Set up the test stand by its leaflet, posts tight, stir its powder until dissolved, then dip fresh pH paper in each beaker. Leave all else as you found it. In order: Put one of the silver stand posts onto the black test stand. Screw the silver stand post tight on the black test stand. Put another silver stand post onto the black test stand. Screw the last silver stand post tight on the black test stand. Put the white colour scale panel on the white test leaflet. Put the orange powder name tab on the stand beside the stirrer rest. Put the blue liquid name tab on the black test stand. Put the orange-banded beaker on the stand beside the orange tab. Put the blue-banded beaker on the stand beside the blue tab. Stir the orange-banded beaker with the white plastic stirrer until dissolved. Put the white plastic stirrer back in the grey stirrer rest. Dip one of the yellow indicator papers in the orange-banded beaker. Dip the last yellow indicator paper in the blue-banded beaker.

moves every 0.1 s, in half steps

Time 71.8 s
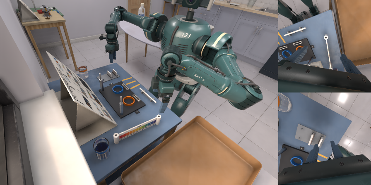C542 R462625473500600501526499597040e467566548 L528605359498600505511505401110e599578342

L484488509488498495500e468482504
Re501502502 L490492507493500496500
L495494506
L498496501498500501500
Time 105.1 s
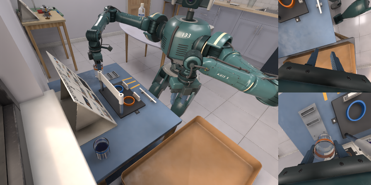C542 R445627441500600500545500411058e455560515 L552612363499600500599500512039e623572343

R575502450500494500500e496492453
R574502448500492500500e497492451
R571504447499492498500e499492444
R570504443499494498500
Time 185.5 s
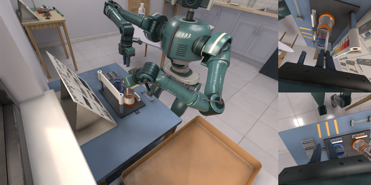C542 R488616445500600501560500420022e457552513 L491609393458570558420500441007e583602352

L494500550
L534500542e523504493
L549500504
L542500466
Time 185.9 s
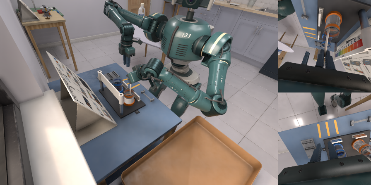C542 R488616445500600501560500420022e457552513 L497608397457570557420499440007e585602351

L506500450
L466500458
L451500496
L458500534
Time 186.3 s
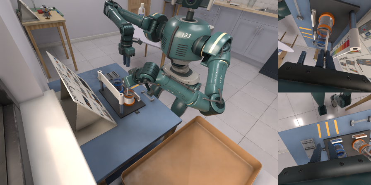C542 R488616445500600501560500420022e457552513 L491609393458570558420500441007e583601352

L494500550
L534498542
L549500504
L542500466
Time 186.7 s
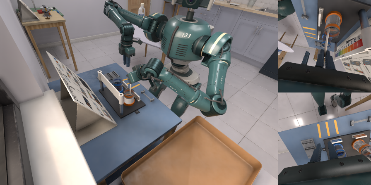C542 R488616445500600501560500420022e457552513 L497608397457570557420499440007e585603351

L506500450
L466502458
L451500496
L458500534
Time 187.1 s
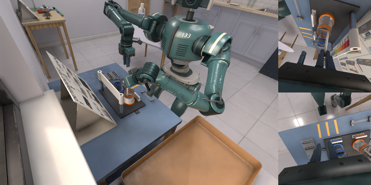C542 R488616445500600501560500420022e457552513 L491608393458570558420500441007e583601352

L494500550
L534500542
L549500504e543502485
L542498466
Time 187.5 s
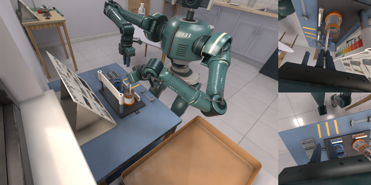C542 R488616445500600501560500420022e457552513 L497608397457570557420499440007e585602351

L506500450
L466500458
L449500497
L458500534
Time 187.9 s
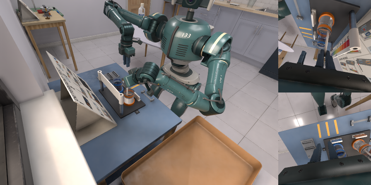C542 R488616445500600501560500420022e457552513 L490609393458570558420500441007e583601352

L496500549
L534498542
L549500504
L543500468
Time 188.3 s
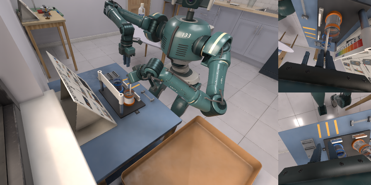C542 R488616445500600501560500420022e457552513 L497608397457570557420499440007e585602351

L505500461
L470502470
L471500486
L490500495
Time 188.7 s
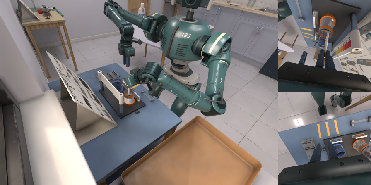C542 R487617445500600501560500420022e457552513 L493608392458570557420500440007e584602351

hold
hold
L479500515
L465500530
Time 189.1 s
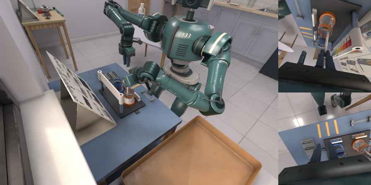C542 R488616445500600501560501420022e457552513 L491608394457570557420500440007e583601352

L493500540
L532500536
L551500503
L542500466e547498483
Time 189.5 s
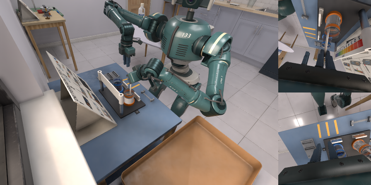C542 R488616445500600501560500420022e457552513 L497608397457570557420499440007e585603352

L504500451e516490491
L466500458e477484501
L451500496e457490511
L458500534
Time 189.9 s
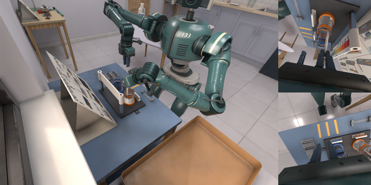C542 R488616445500600501560500420022e457552513 L490609393458570558420500441007e583601351

L496500549
L534498542
L549500504
L542500466
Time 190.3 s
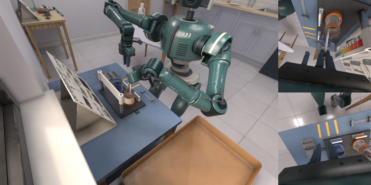C542 R488616445500600501560500420022e457552513 L497608397457570557420499440007e585602351

L506500450
L466500458
L451500496
L458500534
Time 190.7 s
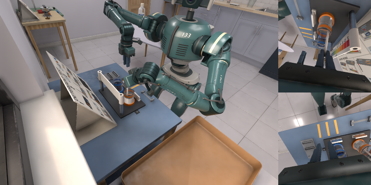C542 R488616445500600501560500420022e457552513 L491608393458570558420500441007e583601352

L494500550
L534500542
L549500504
L542500466
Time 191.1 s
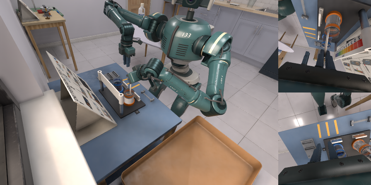C542 R488616445500600501560500420022e457552513 L497608397457570557420499440007e585603352

L506500450
L466500458
L451500496
L458500534
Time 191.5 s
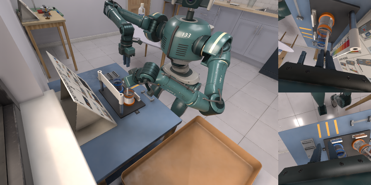C542 R488616445500600501560500420022e457552513 L491609393458570558420500441007e583601352

L494498550e489498504
L534500542
L549500504
L542500466
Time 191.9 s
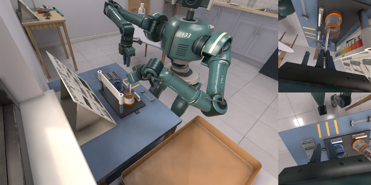C542 R488616445500600501560500420022e457552513 L497608397457570557420499440007e585602351

L504500451
L466500458
L451500496
L458500534
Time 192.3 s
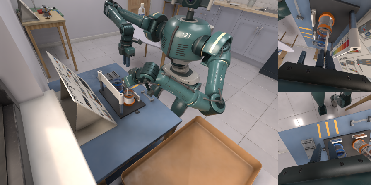C542 R488616445500600501560500420022e456552513 L491608393458570558420500441007e583601352

L496500549
L534500542
L549500504
L542500466
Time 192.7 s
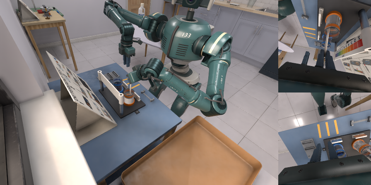C542 R488616445500600501560500420022e457552513 L497608397457570557420499440007e585602351

L504500451
L466500458
L451500496
L458500534
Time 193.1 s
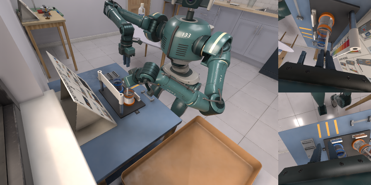C542 R488616445500600501560500420022e456552513 L491608393458570558420500441007e583601352

L494500550
L534500542e523504493
L549500504
L542500466
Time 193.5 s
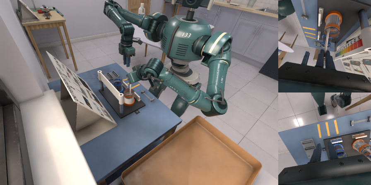C542 R488616445500600501560500420022e457552513 L497608397457570557420499440007e585602351

L506500452
L466500458
L451500496
L457500530
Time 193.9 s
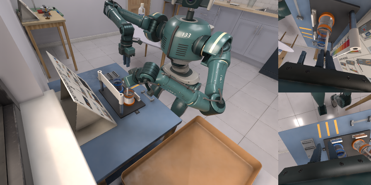C542 R488616445500600501560500420022e457552513 L491609393458570558420500441007e583601352

L494500527
L528500508
L529500499
hold
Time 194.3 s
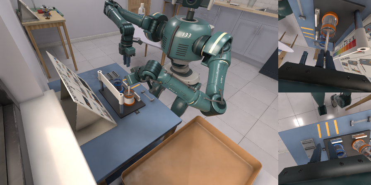C542 R488616445500600501560501420022e456552513 L494608395457570557420500440007e584602351

hold
hold
hold
hold
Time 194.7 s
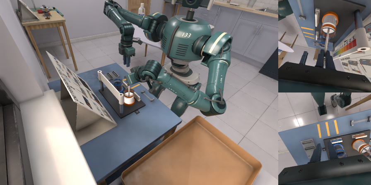C542 R488616445500600501560500420022e457552513 L494608395457570557420500440007e584602352

L499486498
L499468498
L500446500
L501430502
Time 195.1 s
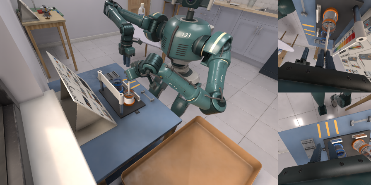C542 R488616445500600501560500420022e457552513 L494600395457570557420500440007e582598351

L500420500
L502424501501498498500
L520458502510484486500
L536494501521466473500e533496486
